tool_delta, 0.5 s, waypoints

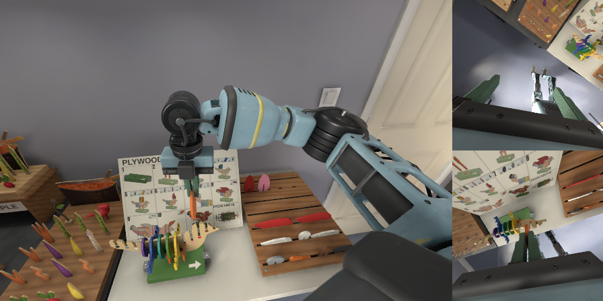R -84 330 332, 0 100 1, 100 0 3, 5. L -401 139 12, 0 100 0, 88 0 48, 110. Base. Head -28 32. Camera 600, 0 53 85, 100 0 0

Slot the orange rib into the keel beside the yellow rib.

R487461541501501486495 L500500500 B500500500
